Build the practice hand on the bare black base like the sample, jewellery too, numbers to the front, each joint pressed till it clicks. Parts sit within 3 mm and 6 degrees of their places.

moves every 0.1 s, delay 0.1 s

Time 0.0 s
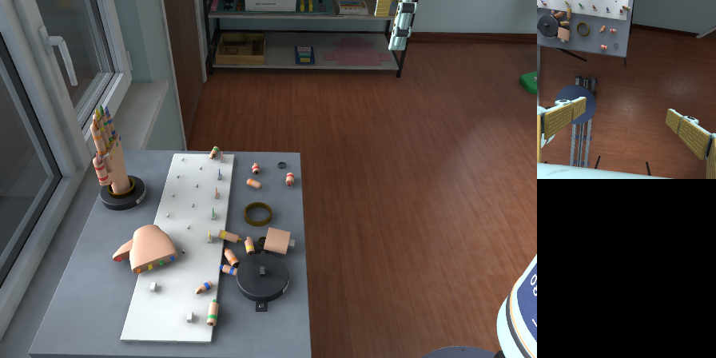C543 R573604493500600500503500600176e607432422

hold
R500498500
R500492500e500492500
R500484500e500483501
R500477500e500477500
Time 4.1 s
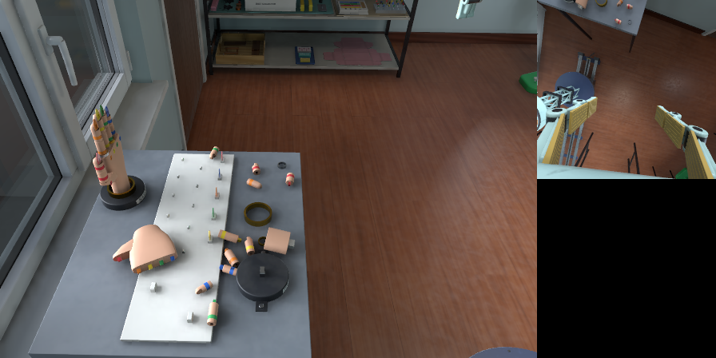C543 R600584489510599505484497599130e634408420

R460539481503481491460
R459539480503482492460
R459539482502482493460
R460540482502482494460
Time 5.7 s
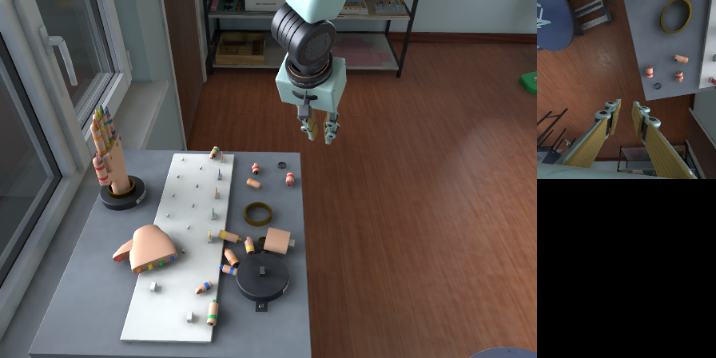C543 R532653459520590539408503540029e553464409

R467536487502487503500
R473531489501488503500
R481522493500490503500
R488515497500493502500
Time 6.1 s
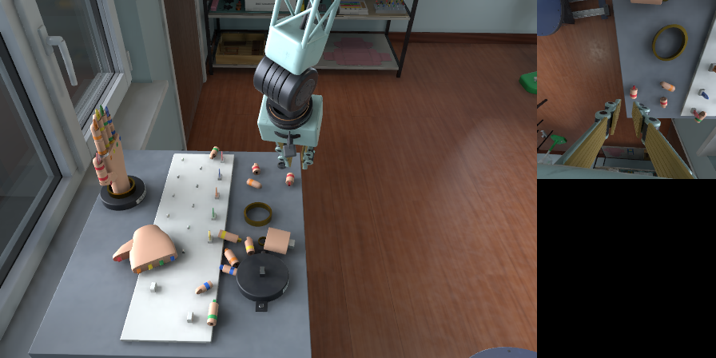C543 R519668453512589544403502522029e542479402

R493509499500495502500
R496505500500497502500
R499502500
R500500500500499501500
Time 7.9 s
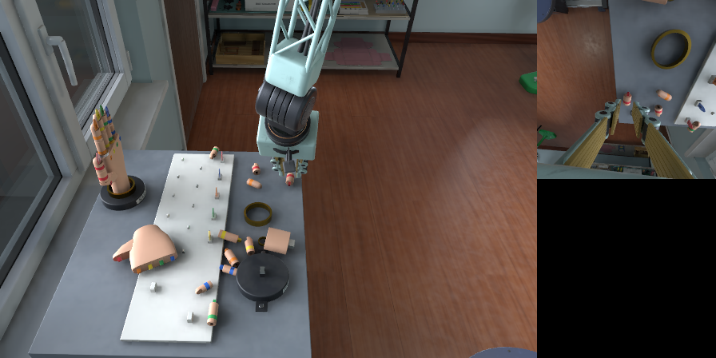C543 R516675453508587549401500516029e538486401

R500515502506499500500
R500512502503499500500
R501507501
R500505501
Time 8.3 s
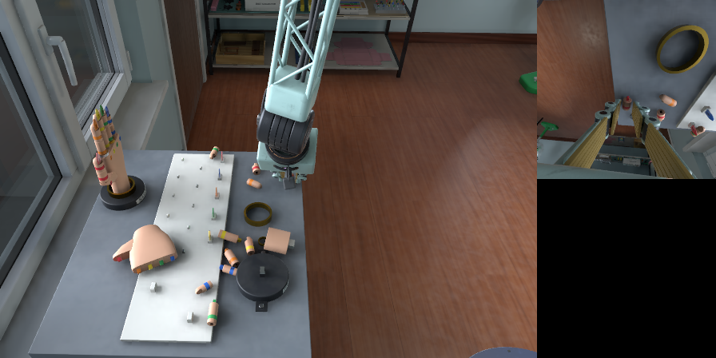C543 R516681454508583555401501514029e534495399

hold
hold
R500500499500500500471
hold
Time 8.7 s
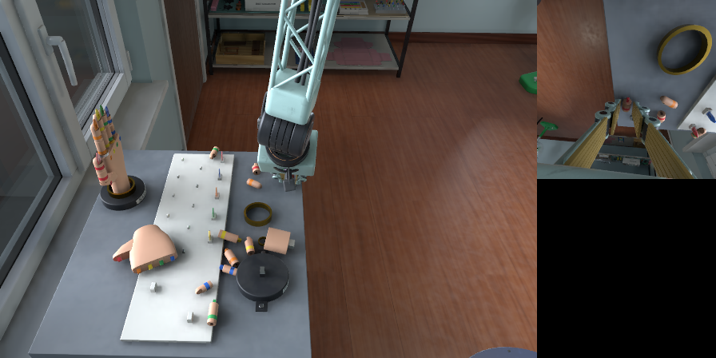C543 R516682454508583555401500514029e534496399

hold
hold
hold
hold
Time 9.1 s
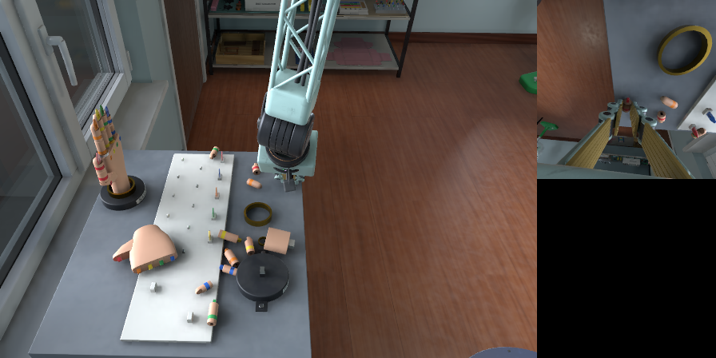C543 R516682454508583555401500514018e534497399

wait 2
R500494500499500501500
R500488500497501502500
R500487500490503506500
R500490499482505511500
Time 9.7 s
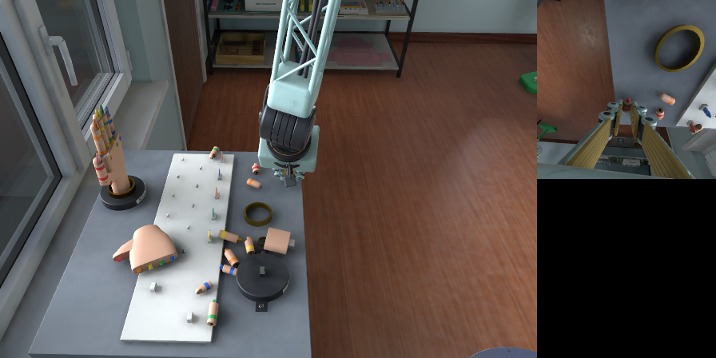C543 R516679454507585553401498515018e535493399

R501492499475507515500
R501492497472507516500
R501494497473506514500
R501496498476506512500
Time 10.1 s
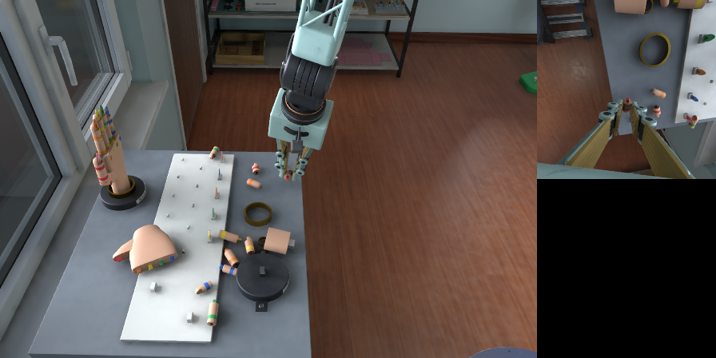C543 R516675453492597525405485527018e547481415

R500497498478506511500
R500497498475506512500
R502497496470506512500
R501497497467506513500
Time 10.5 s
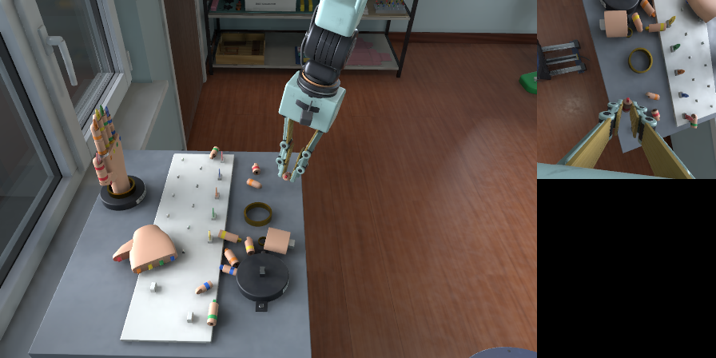C543 R515674452478597495411482541018e560478433

R501498497467505513500
R500499498467503513500
R501500497467501512500
R501502497468500511500
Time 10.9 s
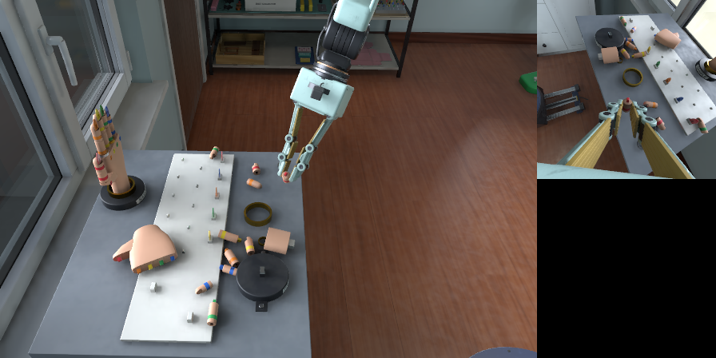C543 R516673450462582456416490553018e573490455

R502504498472498509500
R501505499480498507500
R501505500487499505500
R501503499494500503500
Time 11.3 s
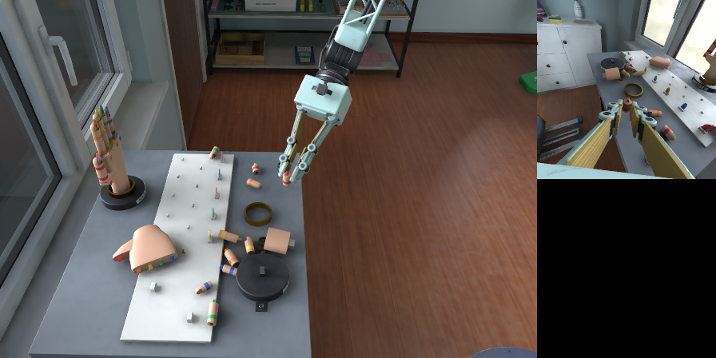C543 R516674449458559431415500552018e580514470

hold
hold
R500500500
R500501501
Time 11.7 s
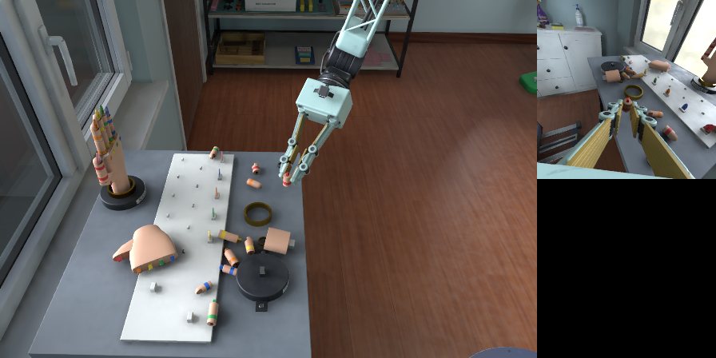C543 R516675449456555429415500553018e581519472

R500505500
R499509500
R499512499
R500513499
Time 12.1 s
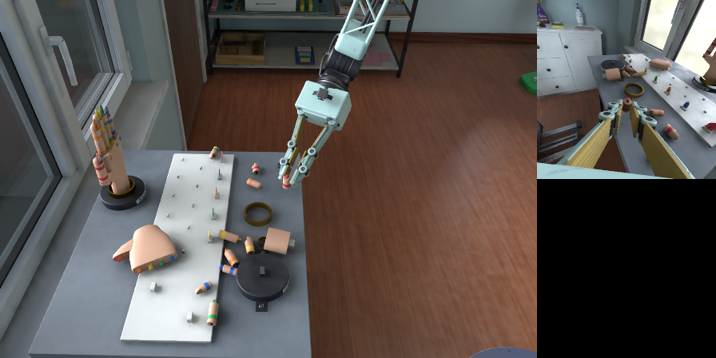C543 R516677449456555429415500552018e581521472

R500512500
R500509501500501499500
R500505500
R500503499
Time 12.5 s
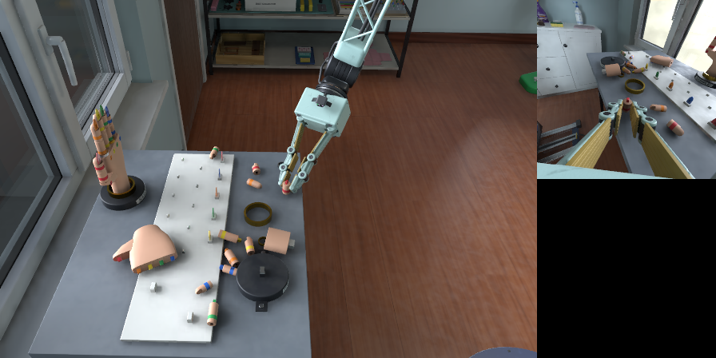C543 R516682449456555429415501553018e581526473

R500502500501500500500
hold
R500500500
hold
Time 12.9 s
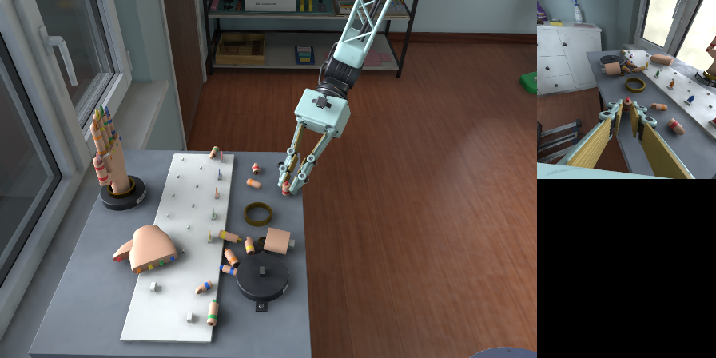C543 R516683449456556429415500553018e581526473

hold
hold
R500502500
R500503500
hold
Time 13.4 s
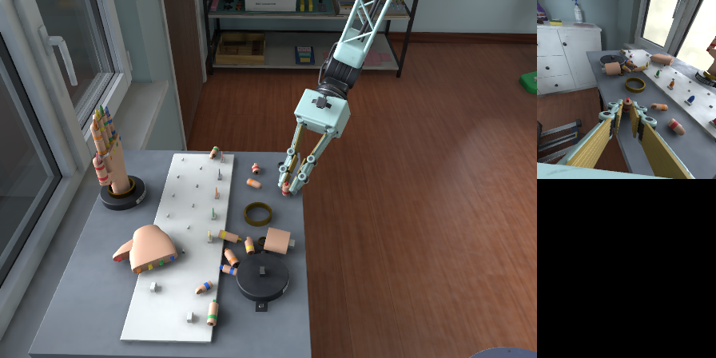C543 R516683449456556429415500553018e580526473

hold
R500502500500500499510
hold
hold
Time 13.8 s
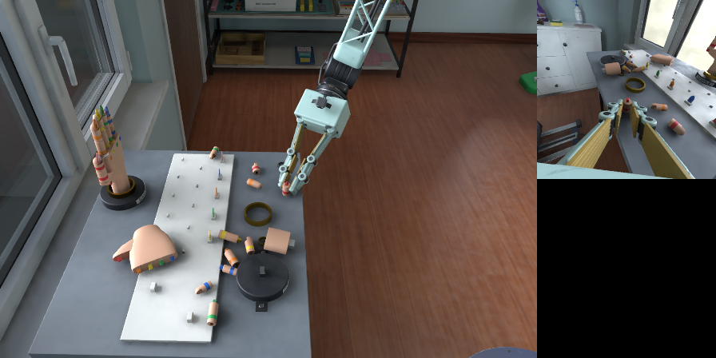C543 R516683449457556429415501553022e581527473

hold
R501499501
R502494503
R500486506501497501500
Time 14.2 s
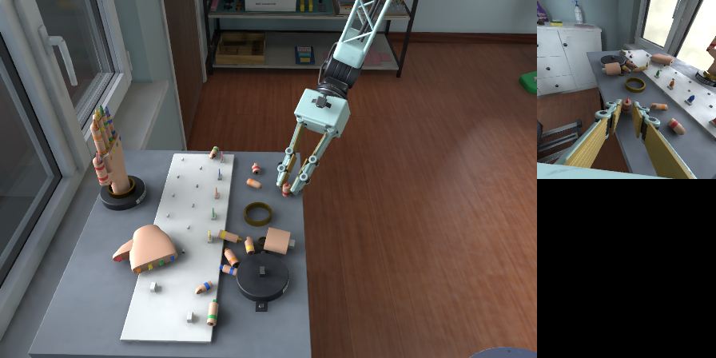C543 R516682449457556429415501553029e581527473

R497479510501492502500
R490479515503486502500
R482485519504482502500
R476490519506480502500
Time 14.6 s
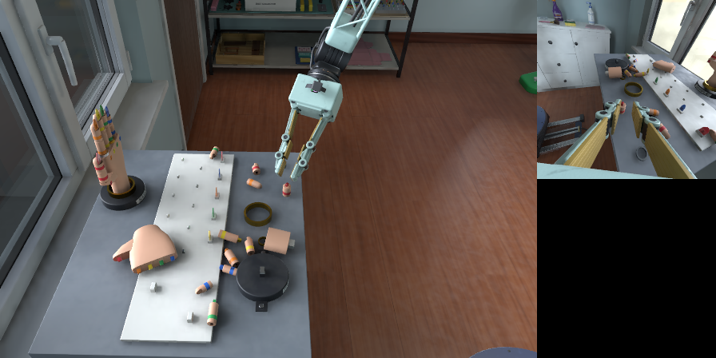C543 R514674455465557426409497540029e580523472

R475494519507481502500
R475494518507482501500
R475497517508483500500
R476499516509484499500
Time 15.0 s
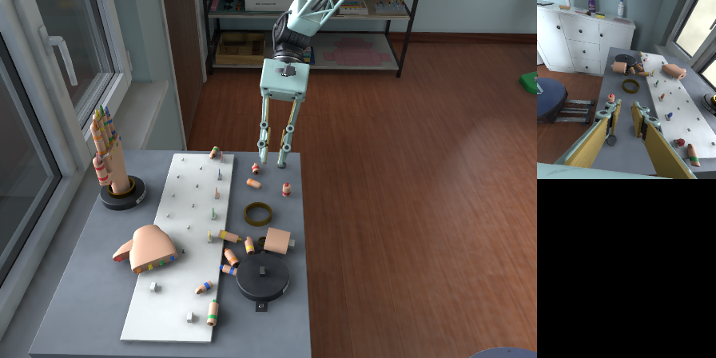C543 R504671463486564424401493512029e572531466

R478501514510485498500
R481503512509487498500
R486505508508490498500
R491505505506493498500
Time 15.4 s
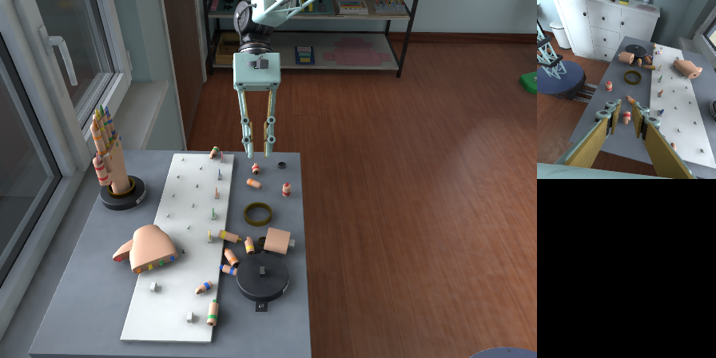C543 R495671469504573432401497490029e563542459

R495505502504495498500
R497505501502496499500
hold
R500501500501500500500
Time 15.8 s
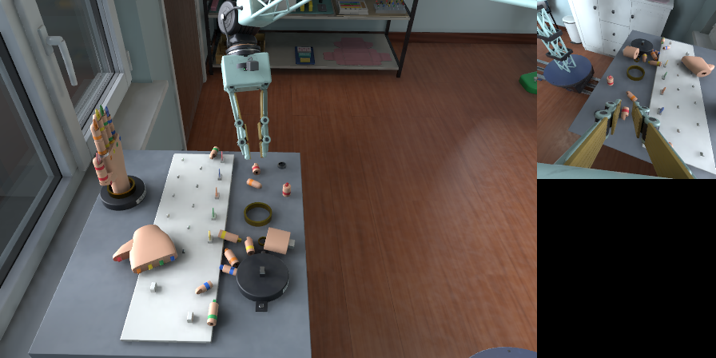C543 R493673470511576437402500482029e559549455

hold
hold
R500505499500501500500
R500509498
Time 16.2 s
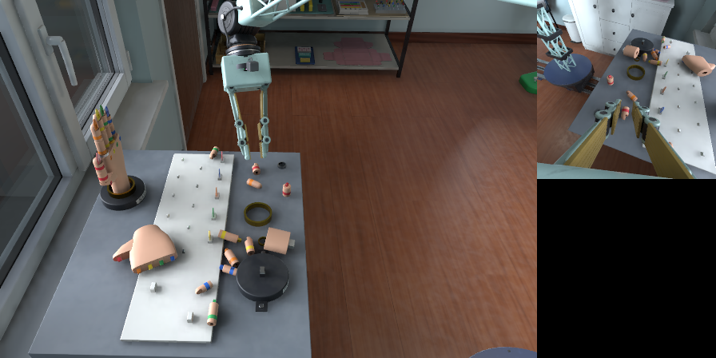C543 R493673470511577437401500483029e559548454

R501514496499502500500
R500516496
R500514497500501500500
R500510498
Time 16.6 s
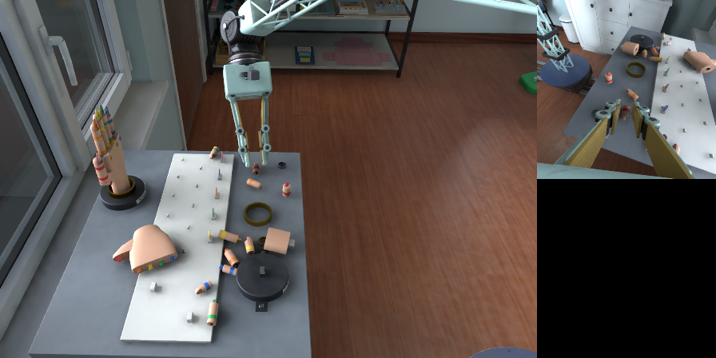C543 R493679468510576436401500485029e559552454

R501507498
R500505499
hold
R500501500
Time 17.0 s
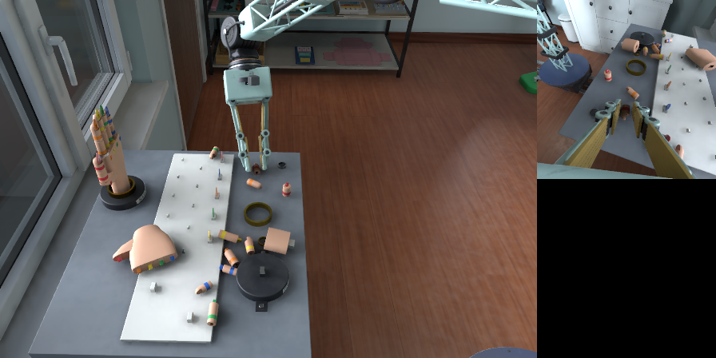C543 R493682468510576436401500485029e559554454

R500500500500500500471
hold
hold
hold
hold
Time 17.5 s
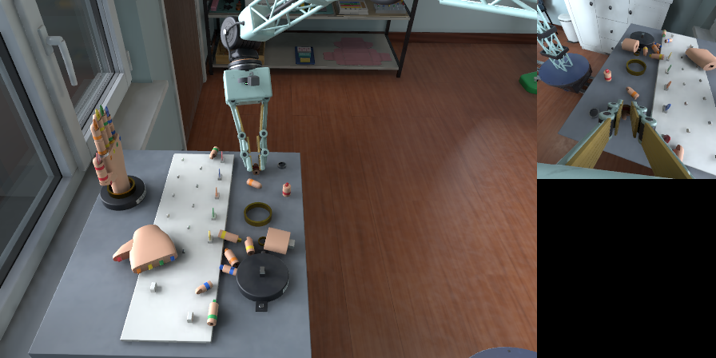C543 R493682468510576436401500485018e559555454

hold
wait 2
R500494500500500501500
R501488500501498503500
R503487499502491509500
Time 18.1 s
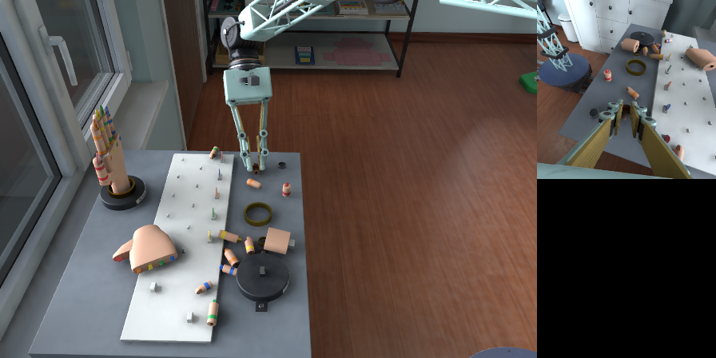C543 R493681468510576436401500485018e559553454

R504490498504485515500
R506492496505481519500
R508491494505478522500
R509492493505477523500
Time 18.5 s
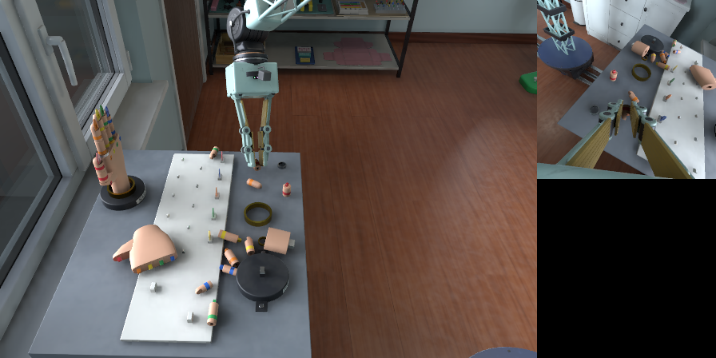C543 R495677467505580441408481466018e559536454

R510493492505478522500
R511494492505478522500
R511494492505478522500
R511494492505478522500
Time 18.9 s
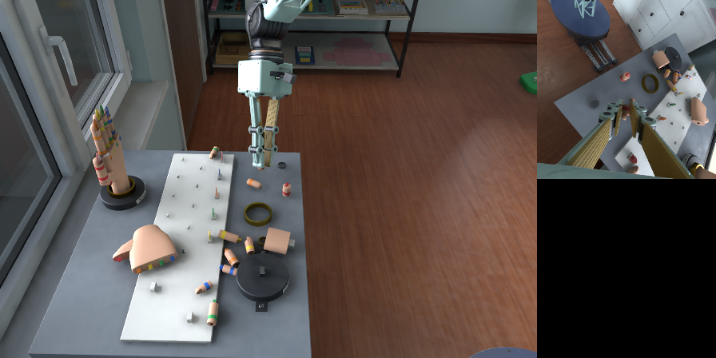C543 R499674463495585447435457437018e562515453

R510495492504479521500
R510496492503480520500
R510497492503480519500
R510497492503480520500
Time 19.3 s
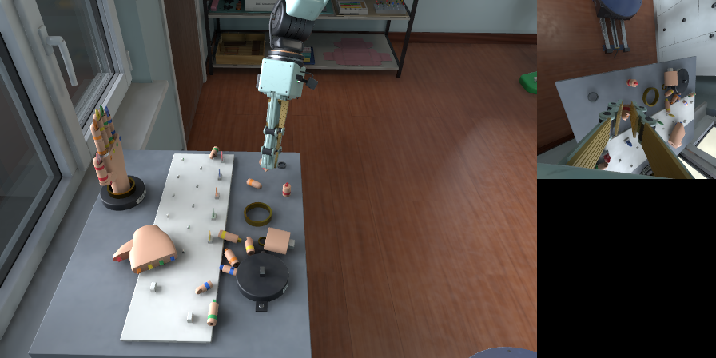C543 R504672459483585450473448419018e566503454

R510497492503481520500
R510497493503481520500
R510497492503480520500
R510498492503479521500
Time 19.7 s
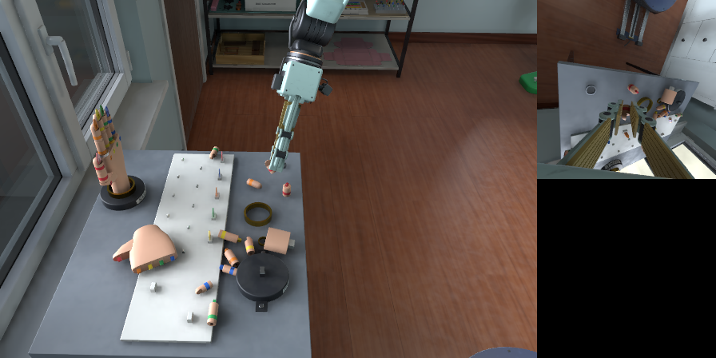C543 R508671456473582450513451414018e571499457

R511499492503479522500
R511500491503479522500
R510500492503478522500
R509501493504477523500
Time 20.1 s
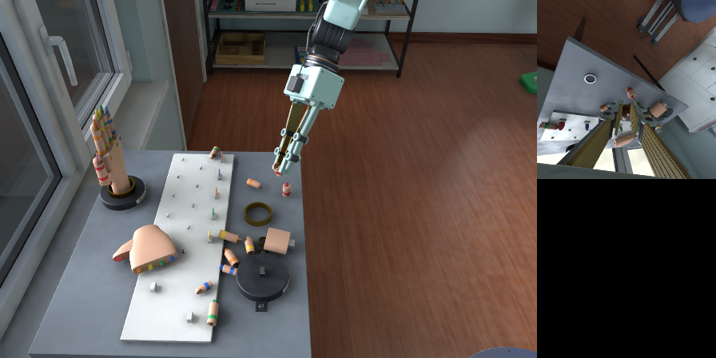C543 R512670452464575445552467421018e576499462

R507502494503479522500
R506504494503481520500
R504506497502487514500
R502506499501492508500
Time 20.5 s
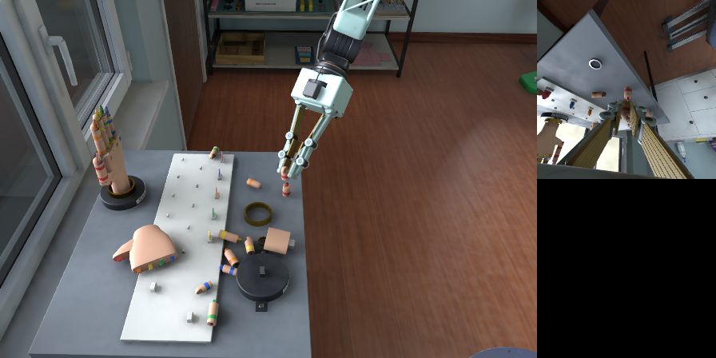C543 R516671449460567438580493441018e579506466

hold
R500502500500499501500
hold
hold
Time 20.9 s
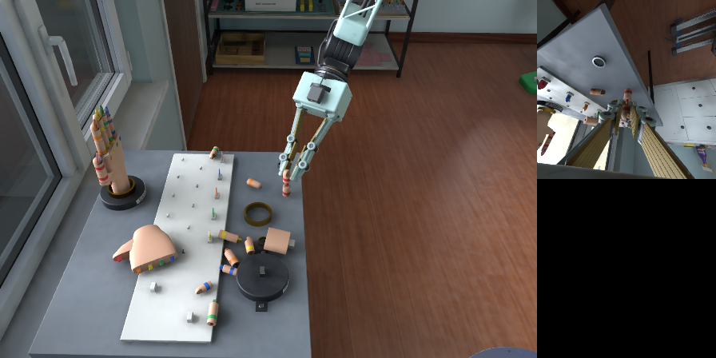C543 R516673449460565435585499447018e579510468

R500502500
R500505500
R500507500
R500506500
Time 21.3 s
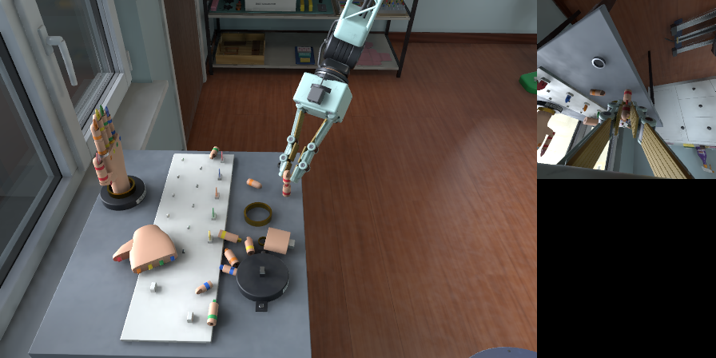C543 R516674449460565435585499447018e579510468

R500505500
R500505500
hold
hold
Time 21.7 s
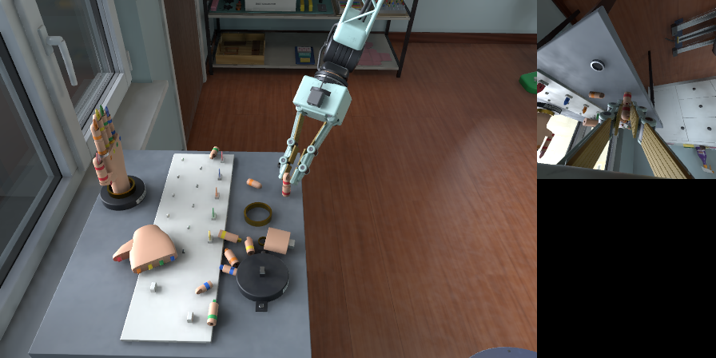C543 R516676449460564435585499447018e579512469

R500505499
R500507499
R499508499502500499500
R499509498503500499500
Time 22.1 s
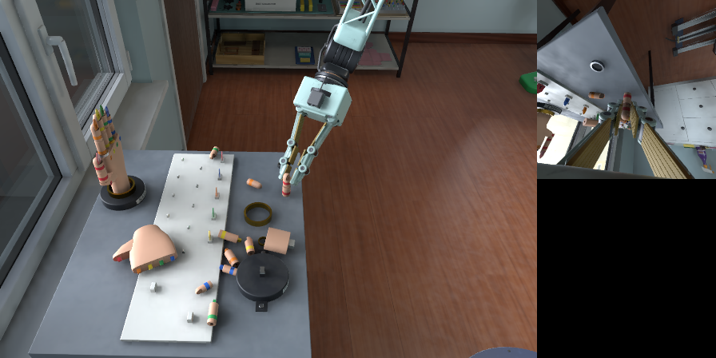C543 R516676449459564435585500447018e579513469

R499509498503500498500
R499509498503501498500
hold
hold
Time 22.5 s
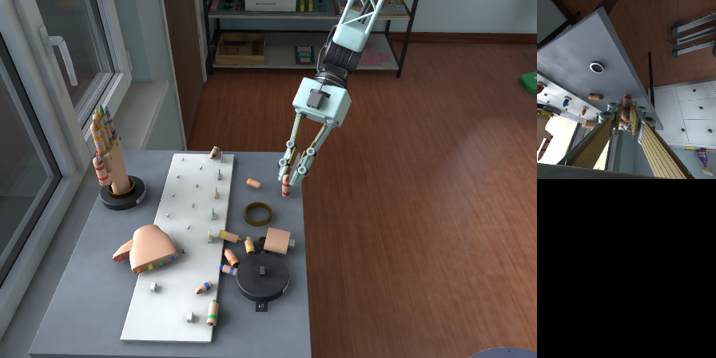C543 R516677449460565436585500447018e578513468

R500506499501500499500
R500503500500500500500
R500501500500500500500
R500500500
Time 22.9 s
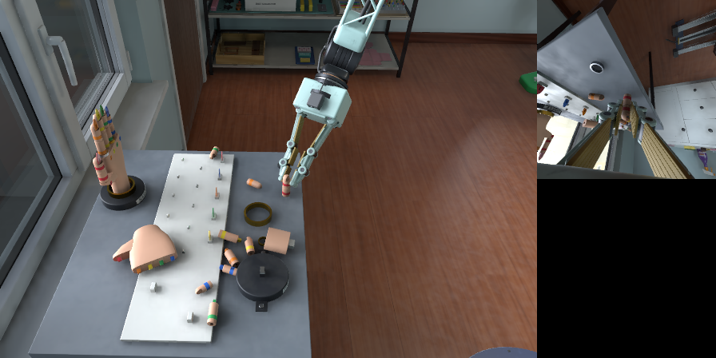C543 R516677449459565436585500447018e579513469

R500500500500500500500
hold
hold
hold
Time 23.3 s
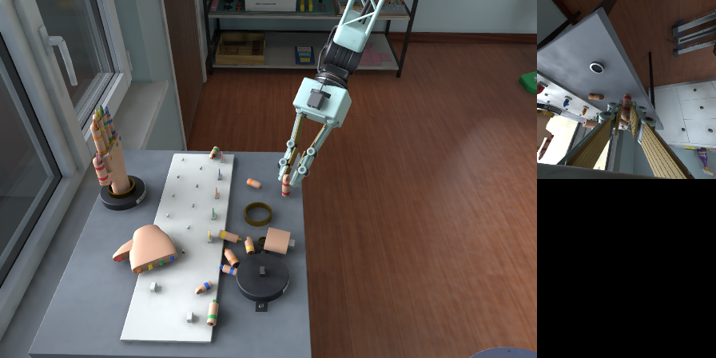C543 R516677449459565436585500447018e579513469

R500500500500500500510
hold
hold
hold
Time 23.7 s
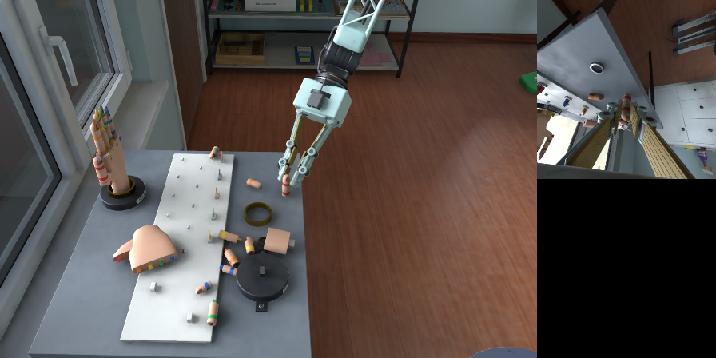C543 R516677449459564435585500447027e579513469

R501496501
R502490503
R500482501498503498500
R495477495494508496500
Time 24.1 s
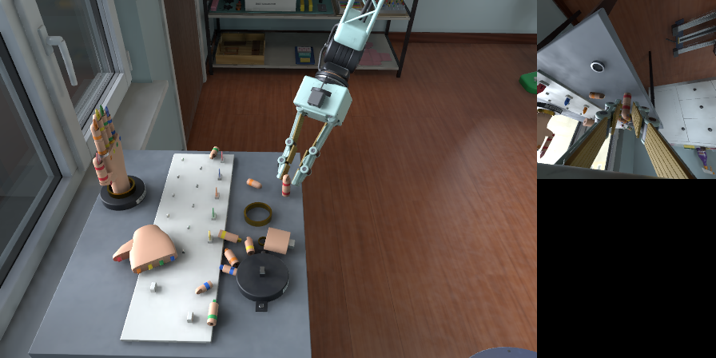C543 R517675450459564435585500447028e580512469

R488475485490513493531
R482478475486518490500
R478481469482521488500
R478483468481522488500
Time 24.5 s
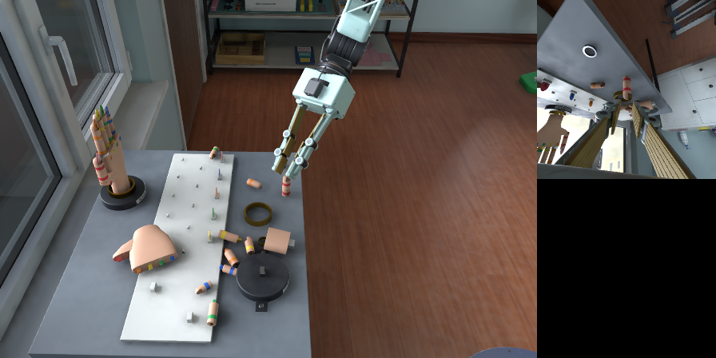C543 R512665444453560435572484433032e579504466

R480485469480521488500
R480486468480521488500
R481488470480521488500
R482488471479520488500
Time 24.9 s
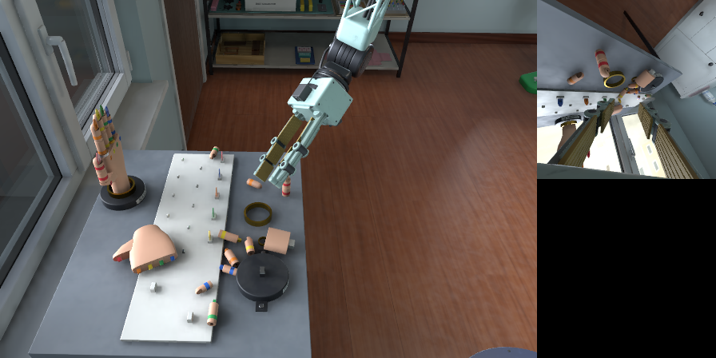C543 R503659430443553437542453423059e573501460

R484489473479520487500
R485491474479520487500
R486493474480520487500
R487495476480519487500
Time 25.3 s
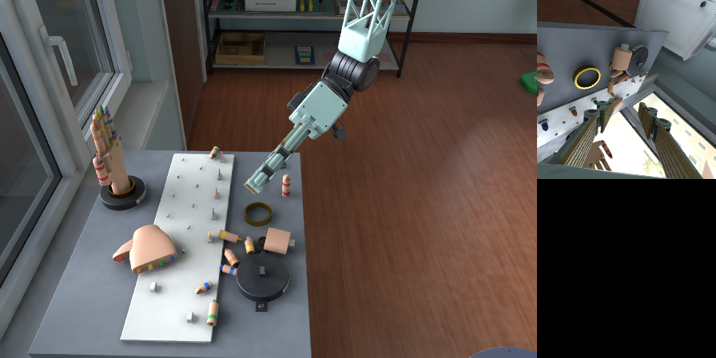C543 R495654419434546441508426434059e567499453

R489495477479519487500
R491496479479519488500
R492498480480519488500
R494500481480519487500
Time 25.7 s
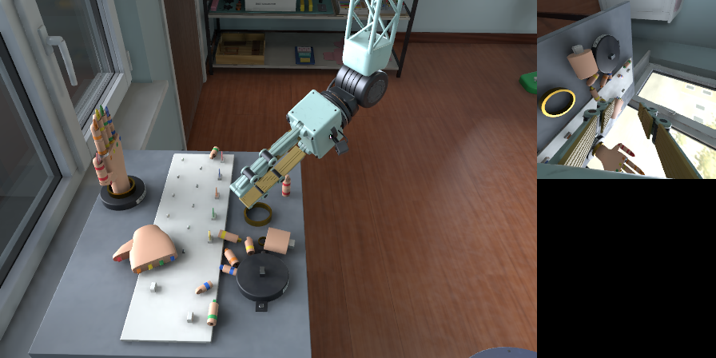C543 R490652409427543448475411462059e561498446

R496501482480520487500
R497502485480520487500
R499503486480520488500
R501505487481520488500
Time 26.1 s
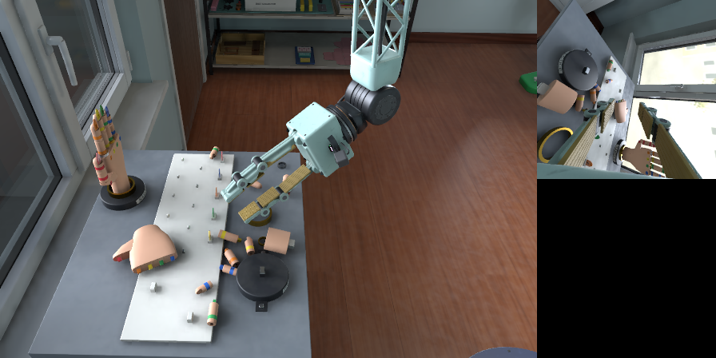C543 R488652401421543457452412500059e555497438

R503506488481520488500
R505507489481521488500
R508508491481522488500
R510509492482522489500
